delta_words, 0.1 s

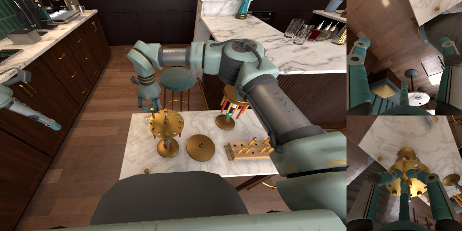R -95 430 403, 0 100 0, 93 0 38, 13, tips 0 -15 146, 12 7 146, -13 8 146. L -414 299 207, 0 100 0, 100 0 6, 142, tips 0 82 147, 71 -41 147, -71 -41 147. Base. Camera 759, 0 76 64, 100 0 0

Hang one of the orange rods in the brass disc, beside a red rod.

R down 38 away 1 tipaway 0 close 13t500512494i485493492m515492491 L right 0 B500500500
